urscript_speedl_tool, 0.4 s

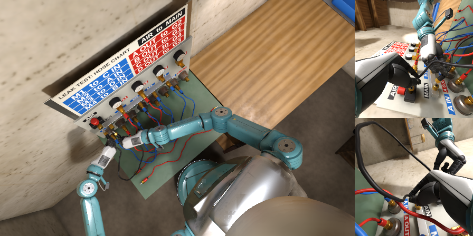R -267 1073 167, -62 73 30, -76 -45 -48, 0, tips 10 40 124, 17 50 125, 6 46 62. L -301 980 145, -18 66 73, -67 46 -58, 0, tips 15 -37 125, 17 -56 126, 7 -45 62. Base. Camera 2104, 0 97 25, 100 0 0

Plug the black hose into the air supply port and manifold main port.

speedl(in_tool([-0.001, -0.013, 0.013, 0.22, 0.27, 0.23]), a=5) # right
rq_move(255) # right
set_thumb([0.000, 0.000, 0.000]) # right
set_index([0.000, 0.000, 0.000]) # right
set_middle([0.000, 0.000, 0.000]) # right
speedl(in_tool([-0.011, 0.005, 0.015, -0.01, -0.01, 0.00]), a=5) # left
rq_move(255) # left
set_thumb([0.000, 0.000, 0.000]) # left
set_index([0.000, 0.000, 0.000]) # left
set_middle([0.000, 0.000, 0.000]) # left
set_base([0.000, 0.000, 0.000])
